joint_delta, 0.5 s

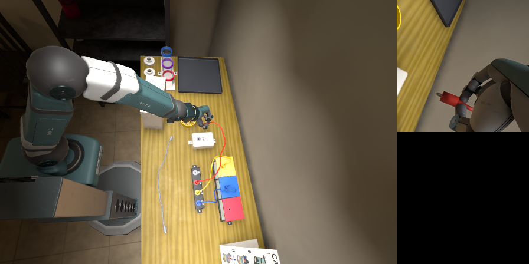R joints 72 25 118 -13 -60, 220 -555 1057, -37 -56 -75, 88 -46 -9, 0, tips 18 36 106, 20 53 107, 6 45 62. Torso joints 718. Base. Camera -141 -382 1818, 39 -14 -91, -4 -99 14

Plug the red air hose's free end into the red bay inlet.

R496465530503423501t501508496i501493496m500500500 B500500500
